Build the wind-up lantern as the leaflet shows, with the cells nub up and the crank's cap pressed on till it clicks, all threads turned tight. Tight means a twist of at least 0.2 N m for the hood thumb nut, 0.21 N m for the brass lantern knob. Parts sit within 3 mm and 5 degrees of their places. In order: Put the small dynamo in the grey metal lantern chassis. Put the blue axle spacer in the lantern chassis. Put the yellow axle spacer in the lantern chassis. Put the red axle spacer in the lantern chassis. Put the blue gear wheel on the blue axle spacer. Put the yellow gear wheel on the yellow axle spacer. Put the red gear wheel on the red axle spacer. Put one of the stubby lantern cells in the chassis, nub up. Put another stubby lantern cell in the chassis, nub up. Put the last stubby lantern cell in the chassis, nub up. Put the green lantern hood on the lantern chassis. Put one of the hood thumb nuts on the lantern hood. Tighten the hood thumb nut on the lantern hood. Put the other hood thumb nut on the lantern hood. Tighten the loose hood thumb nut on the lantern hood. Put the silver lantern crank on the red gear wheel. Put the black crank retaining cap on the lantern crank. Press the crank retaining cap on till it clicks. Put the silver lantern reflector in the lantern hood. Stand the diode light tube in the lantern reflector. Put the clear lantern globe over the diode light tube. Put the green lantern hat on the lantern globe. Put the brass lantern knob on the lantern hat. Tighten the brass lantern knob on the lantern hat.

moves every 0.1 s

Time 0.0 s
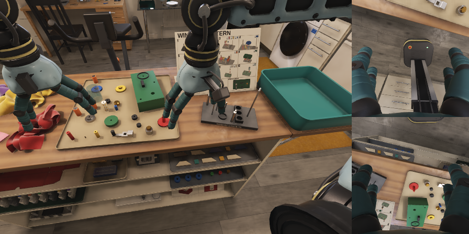C547 R511572317501600500407501463112t519434631i519566631m481566631r481434631e584510295 L433570315500600500593500536112t519566631i519434631m481434631r481566631e394527250 E479547

R500500499 L500500499
B503502503
B509506511
L499500499 B518513522
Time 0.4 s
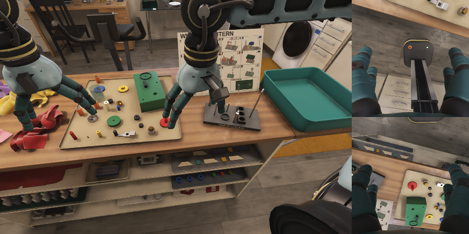C547 R510572318500600500407500463112t519434631i519566631m481566631r481434631e583510295 L432569315500600500593500536112t519566631i519434631m481434631r481566631e393527251 E478547

B527519533
B536526542
B543531551
R498499499 B548536558
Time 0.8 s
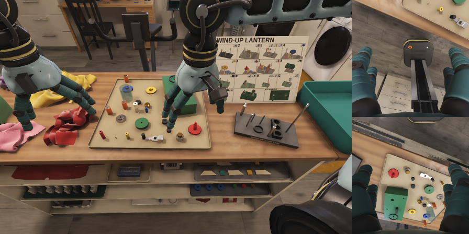C547 R510572318500600500407500463112t519434631i519566631m481566631r481434631e586510292 L432570315500600500593500536112t519566631i519434631m481434631r481566631e396527250 E478547

B551538563
B553540565
B554540565
B553540564
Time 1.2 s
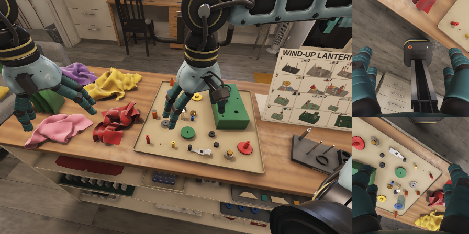C547 R511572317501600500407500463112t519434631i519566631m481566631r481434631e588510291 L433570314500600500593500536112t519566631i519434631m481434631r481566631e397527250 E478547

B549537561
B545534555
B539529547
B532523538
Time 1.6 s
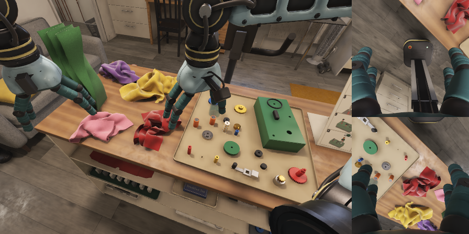C547 R511572317501600500407501463112t519434631i519566631m481566631r481434631e588510292 L433570314500600500593500536112t519566631i519434631m481434631r481566631e397526249 E479547

B524516529
B515510518
hold
hold
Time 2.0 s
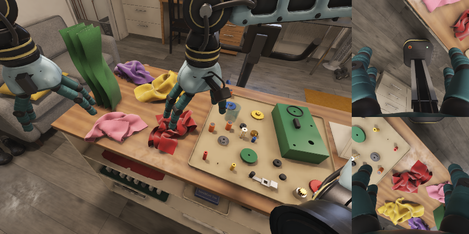C547 R511572317501600500407501463112t519434631i519566631m481566631r481434631e585510294 L433570314500600500593500536112t519566631i519434631m481434631r481566631e395526249 E479547

hold
hold
hold
hold
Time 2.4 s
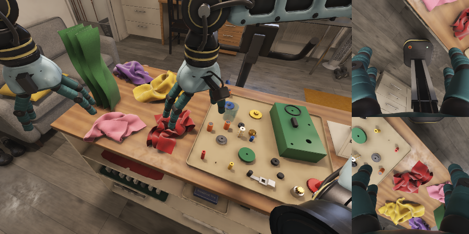C547 R511572317501600500407500463112t519434631i519566631m481566631r481434631e583510295 L433570315500600500593500537112t519566631i519434631m481434631r481566631e393527250 E478547

hold
hold
hold
hold
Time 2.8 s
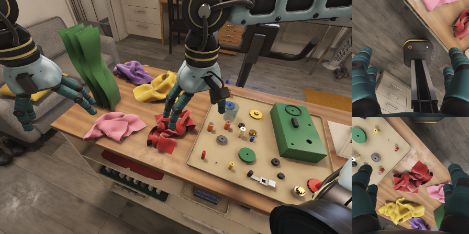C547 R511572317501600500407500463112t519434631i519566631m481566631r481434631e584510295 L433570315500600500593500536112t519566631i519434631m481434631r481566631e393527250 E479547

hold
hold
E496500
E479498
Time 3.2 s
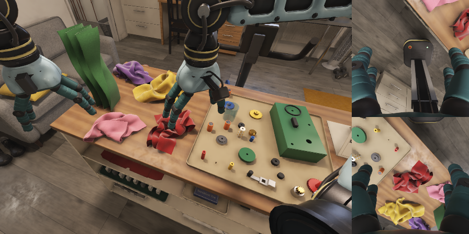C547 R510572317501600500407501463112t519434631i519566631m481566631r481434631e583510296 L432570314500600500593500537112t519566631i519434631m481434631r481566631e393527249 E478547

E450495
E416492
E385489
E363487
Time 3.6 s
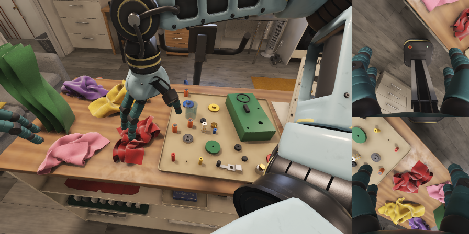C545 R479573316501600500425500433112t519434631i519566631m481566631r481434631e555511320 L407571286500600500575500566112t519566631i519434631m481434631r481566631e392527212 E458545

E353486
E358486
E375488
E405491
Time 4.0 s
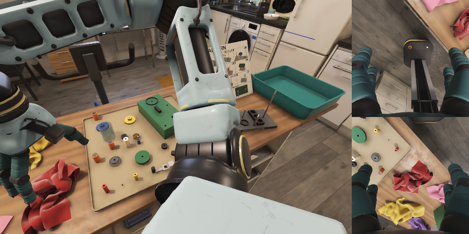C542 R434574290500600500474500404112t519434631i519566631m481566631r481434631e495512335 L389572226500600500527500596112t519566631i519434631m481434631r481566631e418529155 E425542

E442494
hold
hold
hold
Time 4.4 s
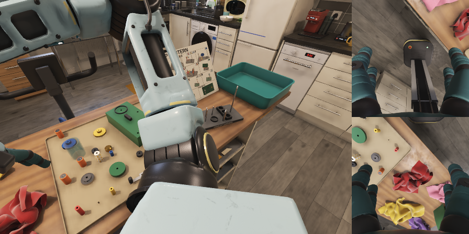C541 R426574280500600500488500401112t519434631i519566631m481566631r481434631e480512333 L391572210500600500512500599112t519566631i519434631m481434631r481566631e429529144 E417541

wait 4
R502499502
R502498508502502500500
R503497517504503501500e510496501
R505495528507506501500e518493501
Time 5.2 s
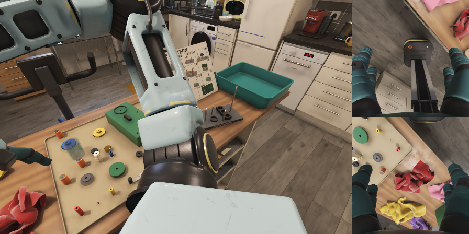C541 R426574281500600501487501401112t519434631i519566631m481566631r481434631e481512334 L391572210500600500512500599112t519566631i519434631m481434631r481566631e429529144 E417541

R509493539508508502500e526492502
R513491548510510501500e534492503
R519489556510512501500e540493504
R524488561510514501500e546495504
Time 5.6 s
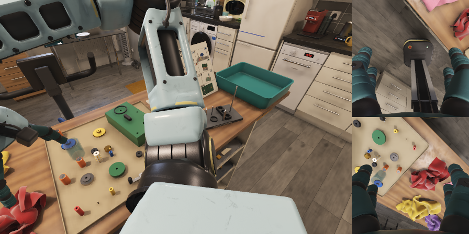C541 R429572296499599511477510403112t519434631i519566631m481566631r481434631e491510335 L391572210500600500512500599112t519566631i519434631m481434631r481566631e429529144 E417541

R531488564509515500500e551499505
R538491563507516499500e554505505
R544494560505516498500e555511505
R548499553502515497500e555518505
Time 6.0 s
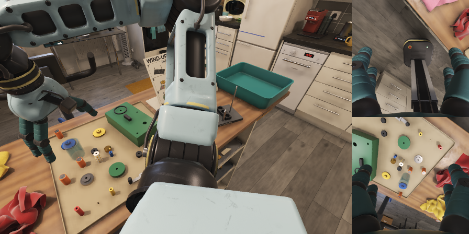C541 R438569314501599517463516408112t519434631i519566631m481566631r481434631e509512338 L391572210500600500512500599112t519566631i519434631m481434631r481566631e429529144 E417541

R550505546499513496500
R549511536497511496500e547530506
R546516526494509496500e542534507
R542520517492506496500e535538508
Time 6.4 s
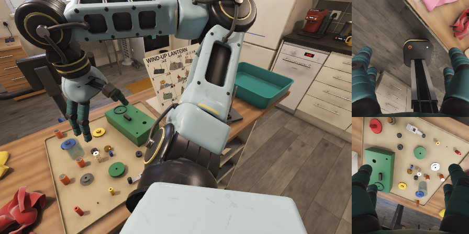C541 R453570328506599514451515414112t519434631i519566631m481566631r481434631e525521340 L391572210500600500512500599112t519566631i519434631m481434631r481566631e429529144 E417541

R537523509491503495500e528540509
R531524502491499495500e520541509
R524523497491497496500e513540509
R519520493492496496500e508538509
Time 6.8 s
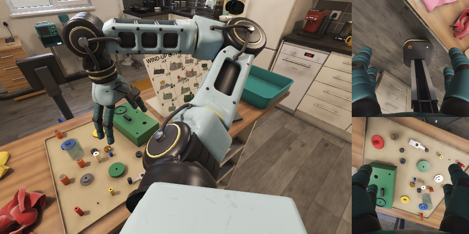C541 R465579331510599502449507414112t519434631i519566631m481566631r481434631e534534342 L390572210500600500512500599112t519566631i519434631m481434631r481566631e429529144 E417541

R514517491493495497500e504533508
R511515491494495497500e501528507
R508511492495495498500e501521505
R505508494e499514504
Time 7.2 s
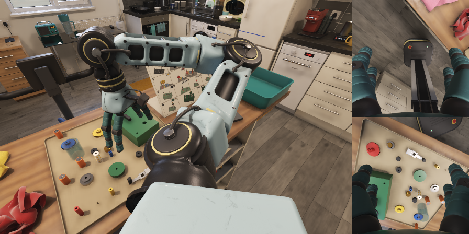C541 R468584329512599496453502412112t519434631i519566631m481566631r481434631e536544344 L390572210500600500512500599112t519566631i519434631m481434631r481566631e429529144 E417541

R503504495498498499500e499508503
Re498506503
hold
hold
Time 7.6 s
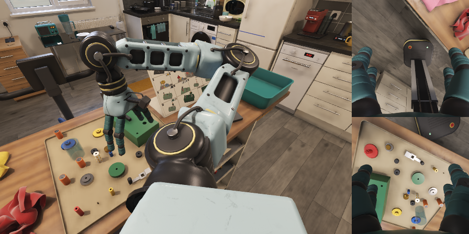C541 R469585328514599493455500411112t519434631i519566631m481566631r481434631e535546344 L390572210500600500512500599112t519566631i519434631m481434631r481566631e429529144 E417541

hold
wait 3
R502499498
hold
hold
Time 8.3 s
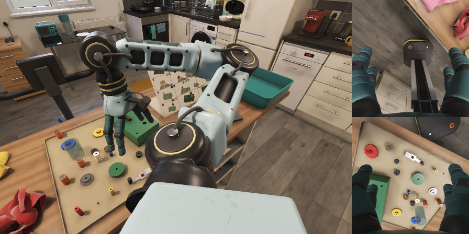C541 R469585328514599493455500411112t519434631i519566631m481566631r481434631e536546344 L390572210500600500512500599112t519566631i519434631m481434631r481566631e429529144 E417541

hold
hold
R509497508500505500500t500511500i500489500m500489500r500510500e514489490 L506499494
R518497518500511501500t500512500i500488500m500488500r500512500e527481478 L512499489
R530507530500519501500t500511500i500489500m500489500r500511500e540476465 L522499479
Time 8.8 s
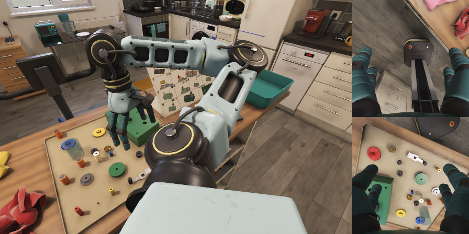C541 R472585331513599492449500414095t519445631i519556632m481556632r481443632e539544342 L393572208500600500512500599112t519566631i519434631m481434631r481566631e430529142 E417541

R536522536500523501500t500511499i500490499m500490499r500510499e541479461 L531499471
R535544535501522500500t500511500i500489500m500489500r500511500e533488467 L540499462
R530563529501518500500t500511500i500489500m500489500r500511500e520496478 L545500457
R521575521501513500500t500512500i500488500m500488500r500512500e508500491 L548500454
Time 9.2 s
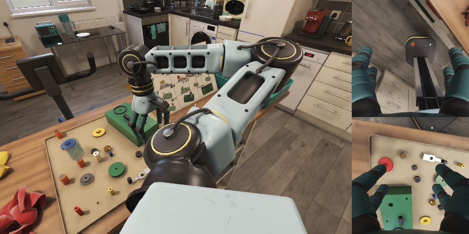C541 R482599342510599488431499428071t519458631i519544631m481544631r481455631e550539331 L404572197499600500512500599112t519566631i519434631m481434631r481566631e435531131 E417541

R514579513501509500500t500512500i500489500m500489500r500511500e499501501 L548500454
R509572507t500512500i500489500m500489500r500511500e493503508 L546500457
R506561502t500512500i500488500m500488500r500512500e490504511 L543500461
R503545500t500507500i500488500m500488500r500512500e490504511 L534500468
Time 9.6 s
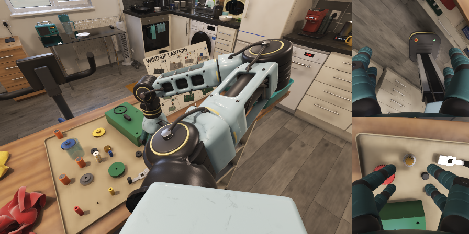C541 R485619345510599488427499432046t519471631i519533631m481533631r481467631e549540333 L417572185499600501512499599112t519566631i519434631m481434631r481566631e447535116 E417541

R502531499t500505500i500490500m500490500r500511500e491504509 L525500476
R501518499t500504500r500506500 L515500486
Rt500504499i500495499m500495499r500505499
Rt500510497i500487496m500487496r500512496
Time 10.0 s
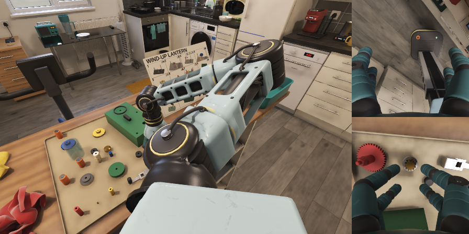C541 R485628345510599489427499432028t519478631i519522631m481522631r481477631e547541335 L423572179500600500512500599112t519566631i519434631m481434631r481566631e453538112 E417541

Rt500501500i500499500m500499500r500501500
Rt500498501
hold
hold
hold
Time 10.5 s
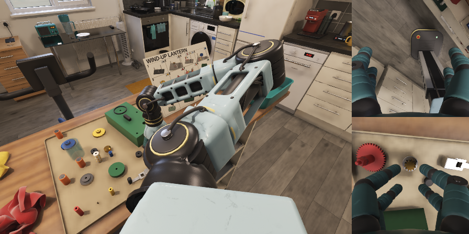C541 R485628345510599489427499432028t519478631i519522631m481522631r481478631e547541335 L423572179500600500512500599112t519566631i519434631m481434631r481566631e453538112 E417541

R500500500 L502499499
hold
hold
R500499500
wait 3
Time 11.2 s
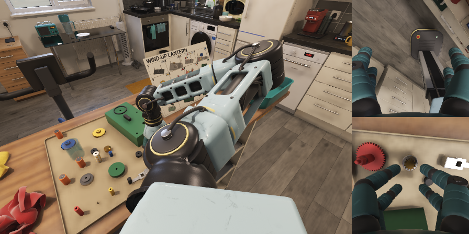C541 R485628345510599489427499432028t519478631i519522631m481522631r481478631e546541335 L423572179500600500512500599112t519566631i519434631m481434631r481566631e453538111 E417541

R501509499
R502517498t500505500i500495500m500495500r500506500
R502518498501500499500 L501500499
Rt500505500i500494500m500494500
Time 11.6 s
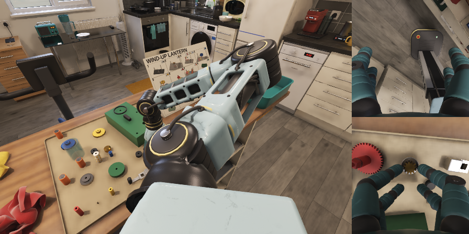C541 R485632345510599489427500432020t519482631i519518631m481518631r481482631e545541337 L423572179500600500512500599112t519566631i519434631m481434631r481566631e453538111 E417541

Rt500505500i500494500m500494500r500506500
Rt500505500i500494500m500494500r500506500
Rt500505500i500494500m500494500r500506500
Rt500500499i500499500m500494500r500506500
